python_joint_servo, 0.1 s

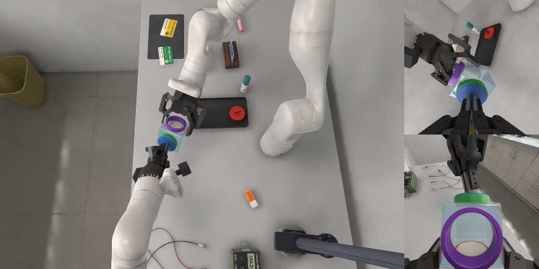R joints -75 41 -54 127 -26 36 121, 398 -315 163, 26 68 -68, 95 -33 3, 74. L joints 12 48 -47 95 -31 15 152, 424 -223 206, -2 -79 -61, -33 59 -74, 2. Camera 296 -46 971, 3 -29 -96, -100 -9 0
right.servo_j([-1.313, 0.708, -0.949, 2.211, -0.446, 0.621, 2.104])
right.gripper.move(0.074)
left.servo_j([0.213, 0.838, -0.813, 1.663, -0.543, 0.256, 2.658])
left.gripper.move(0.002)

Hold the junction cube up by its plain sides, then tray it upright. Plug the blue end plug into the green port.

right.servo_j([-1.303, 0.713, -0.960, 2.210, -0.453, 0.631, 2.102])
right.gripper.move(0.065)
left.servo_j([0.233, 0.852, -0.817, 1.663, -0.543, 0.247, 2.659])
left.gripper.move(0.000)
